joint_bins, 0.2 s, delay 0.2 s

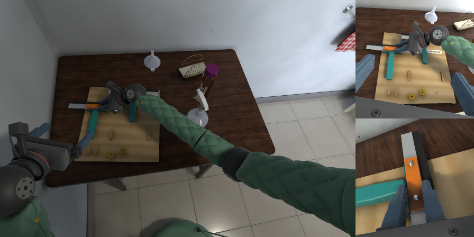R joints 22 7 -24 68 -122 46 -57, 874 12 47, 45 69 -57, 84 -54 0, 21. L joints -1 11 -5 133 -144 78 -20, 628 141 364, 62 -54 -57, -65 -76 0, 110. Torso joints 926. Base. Camera 307 61 906, 34 -34 -88, -53 -84 12

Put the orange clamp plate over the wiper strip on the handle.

128 128 128 127 128 128 127 75 128 128 128 128 128 128 128 255 128 128 128 128
